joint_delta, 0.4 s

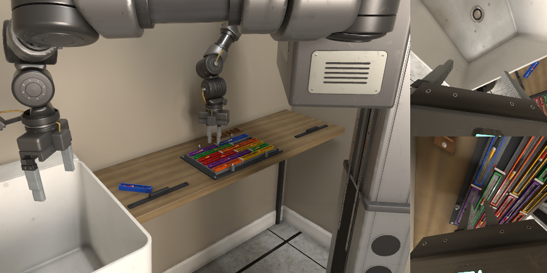R joints 68 63 -120 108 -44 -23 44, 332 -434 53, 0 1 -100, -99 12 0, 24. L joints 92 15 -112 71 -70 9 147, 608 176 225, 0 0 -100, 0 -100 0, 110. Torso joints 845. Base. Camera 200 752 597, 13 -91 -41, -99 -13 -2

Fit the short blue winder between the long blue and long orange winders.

R536350505457439517382503 L501501501502500500501500 B500500500
